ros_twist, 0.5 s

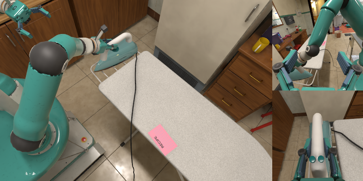R 597 -29 997, 82 5 -56, 2 -100 -6, 29. L 339 75 1201, 24 -97 -7, -95 -22 -22, 96. Camera 187 -559 1740, 37 30 -88, 71 -70 6

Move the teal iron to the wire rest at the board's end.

right_twist: {linear: {x: -0.001, y: 0.000, z: -0.017}, angular: {x: 0.00, y: 0.00, z: 0.00}}
right_gripper: {position: 0.000}
left_twist: {linear: {x: -0.001, y: 0.000, z: 0.000}, angular: {x: 0.00, y: 0.00, z: 0.00}}
left_gripper: {position: 0.096}
